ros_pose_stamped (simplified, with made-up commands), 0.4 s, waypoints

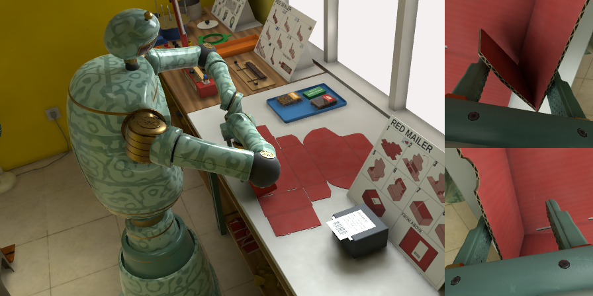R 379 -77 837, 7 0 -100, 100 0 7, 61. L 385 79 837, 5 -2 -100, -100 1 -5, 60. Base. Camera 109 -1281 1845, 12 81 -58, 96 -24 -13
right_pose: {position: {x: 0.3792, y: -0.0766, z: 0.8373}, orientation: {x: 0.708, y: 0.706, z: 0.024, w: 0.026}}
right_gripper: {position: 0.0607}
left_pose: {position: {x: 0.3855, y: 0.0789, z: 0.8375}, orientation: {x: -0.702, y: 0.712, z: -0.024, w: 0.014}}
left_gripper: {position: 0.0604}
base: {forward: 0.0000, left: 0.0000, turn_left: 0.000}

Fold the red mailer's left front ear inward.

right_pose: {position: {x: 0.3973, y: -0.0764, z: 0.8388}, orientation: {x: 0.707, y: 0.705, z: 0.030, w: 0.033}}
right_gripper: {position: 0.0981}
left_pose: {position: {x: 0.4032, y: 0.0792, z: 0.8385}, orientation: {x: -0.701, y: 0.712, z: -0.021, w: 0.009}}
left_gripper: {position: 0.0986}
base: {forward: 0.0003, left: -0.0001, turn_left: 0.000}
